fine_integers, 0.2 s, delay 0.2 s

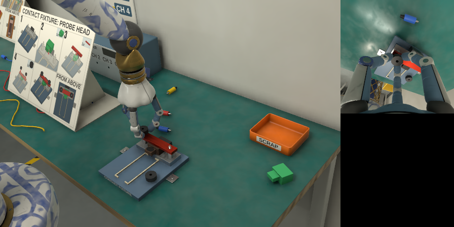R 501 15 68, 0 0 -100, 1 -100 0, 22, tips 0 -20 146, 17 10 146, -15 9 146. Base. Camera 8 -615 651, 57 60 -57, 67 -73 -11
50052,1484,6830,-31399,-89,51,2176,0,-1952,14574,1672,955,14596,-1532,918,14635,0,0,0

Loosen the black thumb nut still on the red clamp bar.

49981,1559,6905,-28139,-13828,36,728,0,-966,14113,363,128,13874,-74,108,13800,-8,14,3
